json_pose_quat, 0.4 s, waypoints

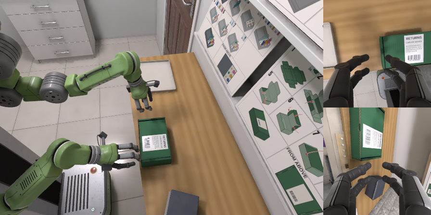R 463 -93 159, 79 5 -61, 61 4 79, 24, tips 18 -20 147, 18 20 146, -18 20 147, -18 -20 147. L 547 150 160, 25 -5 -97, -20 -98 0, 36, tips 19 26 147, 18 -26 147, -18 -26 147, -18 26 147. Base. Camera 489 -375 862, 14 57 -81, 98 -19 4
{"right": {"position": [0.463, -0.093, 0.159], "rotation": [0.300, 0.613, 0.657, 0.321], "gripper": 0.024, "thumb": [0.018, -0.020, 0.147], "index": [0.018, 0.020, 0.146], "middle": [-0.018, 0.020, 0.147], "ring": [-0.018, -0.020, 0.147]}, "left": {"position": [0.547, 0.150, 0.160], "rotation": [0.013, 0.987, -0.099, 0.127], "gripper": 0.036, "thumb": [0.019, 0.026, 0.147], "index": [0.018, -0.026, 0.147], "middle": [-0.018, -0.026, 0.147], "ring": [-0.018, 0.026, 0.147]}, "base": [0.000, 0.000, 0.000]}

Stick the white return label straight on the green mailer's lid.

{"done": true}
